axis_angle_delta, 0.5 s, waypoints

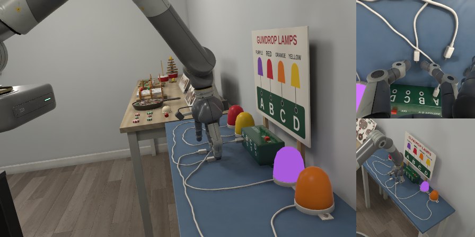R 623 201 36, 9 -2 -100, -21 98 -4, 22, tips 0 -24 176, 30 124 157, 0 22 178, -30 124 157. Camera 640 -732 400, -13 96 -25, 99 10 -12

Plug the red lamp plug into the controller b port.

position: -1.9 -0.2 -1.8; rotation: 0.33 -0.93 0.16 0.2; gripper: 2.2; thumb: 0.0 0.0 0.0; index: 0.0 0.0 0.0; middle: 0.0 0.0 0.0; ring: 0.0 0.0 0.0
